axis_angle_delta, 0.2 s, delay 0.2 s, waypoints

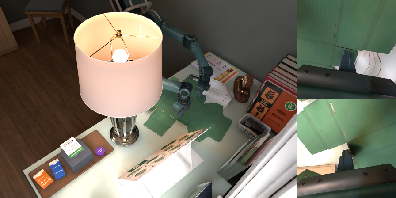R 641 -163 69, 0 -2 -100, 3 100 -2, 0. L 611 95 15, 0 1 -100, -14 99 1, 0. Base. Camera 1051 -916 1136, -43 50 -75, 72 70 5

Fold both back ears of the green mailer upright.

right position: -0.3 2.9 -4.8; rotation: 0.01 1.00 0.09 0.3
left position: 0.1 0.1 -0.5; rotation: 0.30 0.91 0.27 0.2
base: 0.0 0.0 0.0
